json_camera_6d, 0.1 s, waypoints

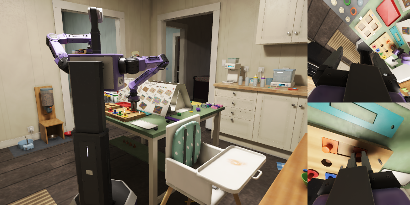R -174 61 1732, 0 97 23, 96 6 -28, 19. L -561 -371 1817, 0 97 23, 98 4 -18, 94. Base. Camera 504, 0 -97 -22
{"right": {"position": [-0.174, 0.061, 1.732], "rotation": [0.291, -0.217, 0.932, 0.957, 0.061, -0.284], "gripper": 0.019}, "left": {"position": [-0.561, -0.371, 1.817], "rotation": [0.185, -0.223, 0.957, 0.983, 0.037, -0.181], "gripper": 0.094}, "base": [0.000, 0.000, 0.000]}

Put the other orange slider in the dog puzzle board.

{"right": {"position": [-0.174, 0.065, 1.733], "rotation": [0.291, -0.217, 0.932, 0.957, 0.062, -0.284], "gripper": 0.000}, "left": {"position": [-0.561, -0.371, 1.817], "rotation": [0.185, -0.222, 0.957, 0.983, 0.037, -0.181], "gripper": 0.094}, "base": [0.000, 0.000, 0.000]}
